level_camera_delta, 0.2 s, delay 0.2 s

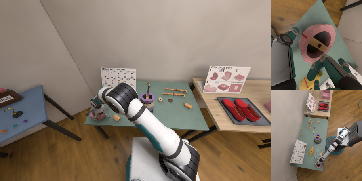R -357 804 429, -26 95 18, 16 -14 98, 158, tips 0 -84 147, -20 7 93, 49 67 147, -69 95 129, -112 -36 129. Base. Camera 897, 0 76 66, 100 0 0

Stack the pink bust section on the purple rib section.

R500523501500500500500t500501500i500500500m500500500r500500500l500500501 B500500500
